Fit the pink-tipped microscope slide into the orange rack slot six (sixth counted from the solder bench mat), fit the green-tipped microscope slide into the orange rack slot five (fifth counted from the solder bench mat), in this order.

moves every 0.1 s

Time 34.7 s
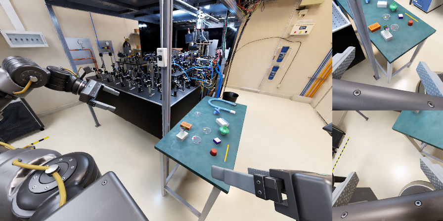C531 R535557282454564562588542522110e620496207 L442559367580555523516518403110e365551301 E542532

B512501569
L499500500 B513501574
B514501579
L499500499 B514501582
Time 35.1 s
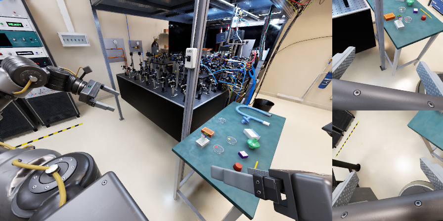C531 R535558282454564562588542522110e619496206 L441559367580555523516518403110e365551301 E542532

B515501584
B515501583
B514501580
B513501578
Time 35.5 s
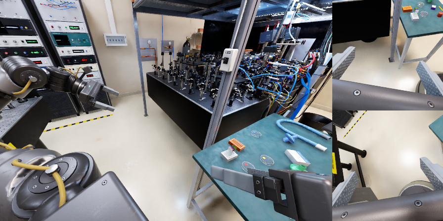C531 R535558282454564562588543522110e619496206 L441559367580555523516518403110e365551301 E542532

B512501572
B512501566
B510501558
B508501548
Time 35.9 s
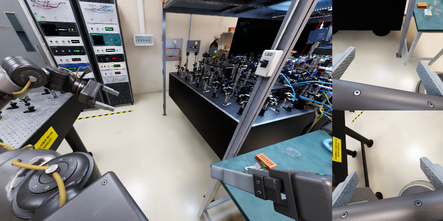C531 R535558282454564562588543522110e619496208 L441559367580555523516518403110e364551300 E542532

L501500500 B507500539
L501499500 B505500528
B503500516
R502500499 L502499500
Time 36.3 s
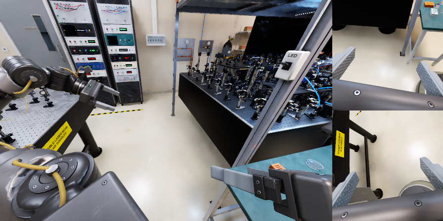C531 R535558282454564562588542522110e620496210 L441559367580555523516518403110e363551298 E542532

hold
hold
hold
hold
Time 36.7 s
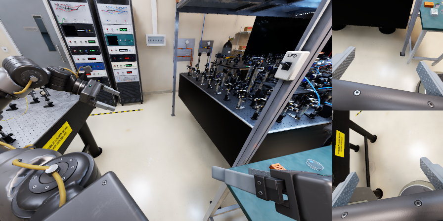C531 R535558282454564562588542522110e620496210 L442559367580555523516518403110e363551299 E542532

hold
E489501
E463502
E428504
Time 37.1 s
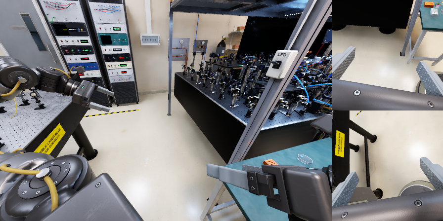C532 R531557284449564558586542528110e621496219 L432559362578555529523518404110e358551289 E538532

E395505
E372507
E365507
E373507
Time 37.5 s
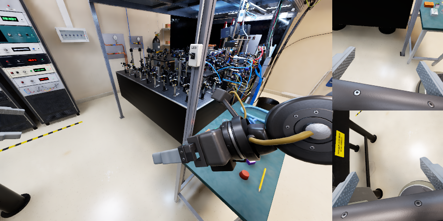C533 R499557292427564526561542567110e609495279 L374558312554555564567518428110e346551212 E508534

E399505
E435503
hold
hold
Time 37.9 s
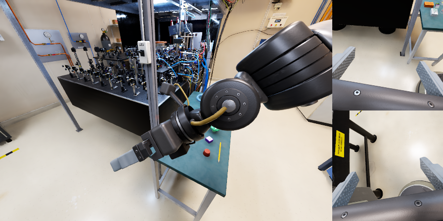C534 R481557290423564505540542581110e590495308 L355558273534555576584518449110e356550169 E492534

hold
hold
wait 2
R502504506500504499460e500483484
R504508514500508498460e497472474
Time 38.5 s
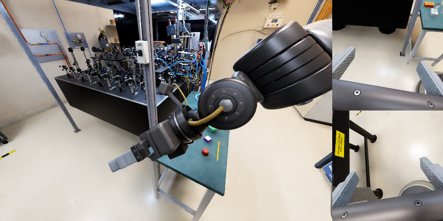C534 R480557290423564505541543581105e589493307 L355558272534555576585518450110e357550168 E492534

R507512523500513496460e493472473
R509516529500516495460e489482484
R511519533500518494470
R511520535500519494500
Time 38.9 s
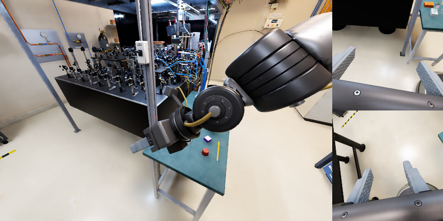C534 R483563301430568519558540571047e586485300 L355558272534555577585518450110e357550168 E492534

R511519534500520494500
R510519534500520494500
R510519533500519494500
R511519533500519494500e469493498
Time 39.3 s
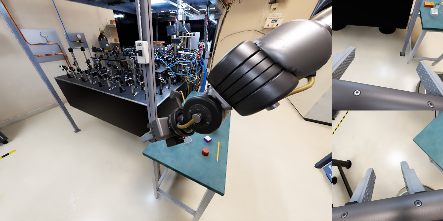C534 R487570314443574536577535553046e577483300 L355558272534555577585518450110e357550168 E492534

R511519534500519494500e467493497
R511519534501519494500e465496498
R510519533500520493500
R511519533500519493500
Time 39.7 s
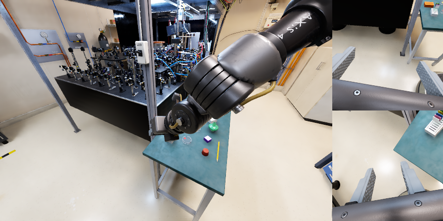C534 R492578327460578548591528531046e564481300 L355558272533555577585518450110e357550168 E492534

R511519533500519494500
R511520533500519494500
R511519532500519494500
R510519532500519494500
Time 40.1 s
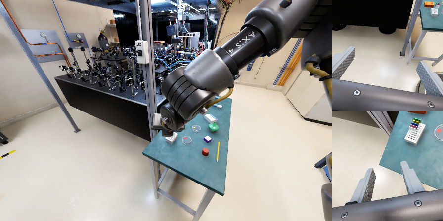C534 R496586340480581556598520507046e552485303 L355558272533555577585518450110e357550168 E492534

R510519533501519494500
R511519533501519494500
R511519533500519494500e475525517
R511518533500519494500e480532523
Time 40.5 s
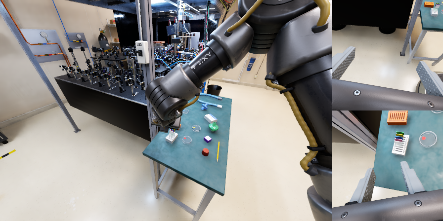C534 R500593353501581558598512482046e541492308 L355558272533555577585518450110e357550168 E492534

R511519533500520494500e482536524
R511519533500519494500e478534519
R510521532500519494500
R510522531501518494500
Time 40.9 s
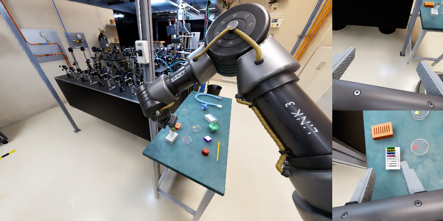C534 R504601365522581555590504457046e533505316 L355558272533555576585518450110e357550168 E492534

R509525527501515495500
R509526522501511497500e488537515
R507523515500506498500e497531514
R506518508
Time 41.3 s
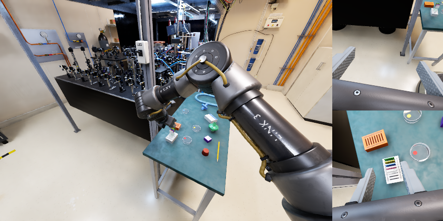C534 R507610374535579550582500443046e528519321 L355558272534555577585518450110e357550168 E492534

R502509503
R500503500
hold
hold
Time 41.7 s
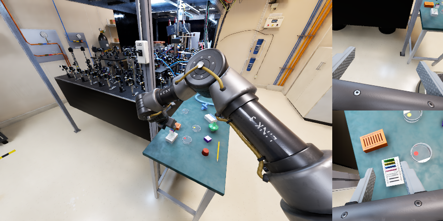C534 R508612375535579550582500443046e527521322 L355558272534555577585518450110e357550168 E492534

hold
R503507503501500500488
R505514505
R506519506501499499500
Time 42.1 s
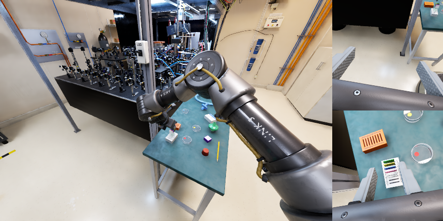C534 R509615376535578551582500443034e528523323 L355558272534555577585518450110e357550168 E492534

R505519506501499499500
R503517503e503518508
R502514501e504515507
R501508500e504510505
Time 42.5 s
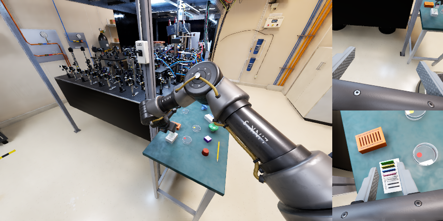C534 R510622377536578552582500443034e528529325 L355558272534555577585518450110e357550168 E492534

hold
hold
hold
R501500500500500500495
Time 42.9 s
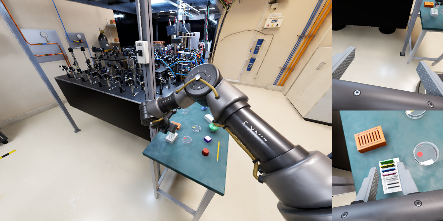C534 R510622378536578552582500443034e529530326 L355558272534555577585518450110e357550168 E492534

hold
hold
R500500500500500500495
hold
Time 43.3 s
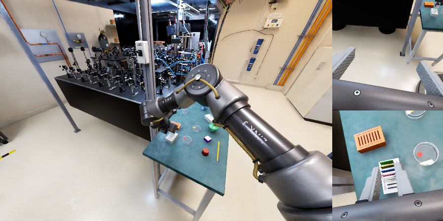C534 R510623378536578552582500443025e529530326 L355558272534555577585518450110e357550168 E492534

R500500500500500500495
hold
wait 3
R500494500
R500488500
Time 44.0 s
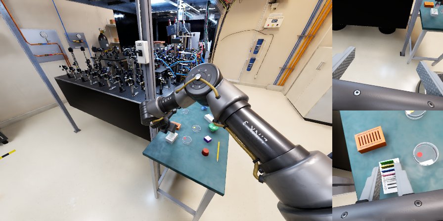C534 R510621378536578552582500443024e529530326 L355558272534555576585518450110e357550168 E492534

R500482500
R500480500
R500472500
R500465500
